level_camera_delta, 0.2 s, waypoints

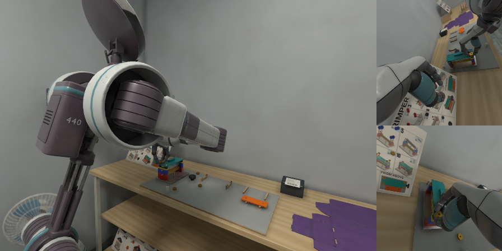R -170 411 1200, -1 100 3, 85 0 53, 15, tips 20 41 153, 33 76 154, 8 76 154. L -345 265 1430, 0 100 0, -100 0 6, 20, tips 21 -38 153, 30 -79 155, 6 -78 154. Camera 550, 1 14 99, 100 -4 0

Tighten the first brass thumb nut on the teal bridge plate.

R499500500499538500486t504529489i498487495m500487494 L500500500500500500501t500500500i500500500m500500500
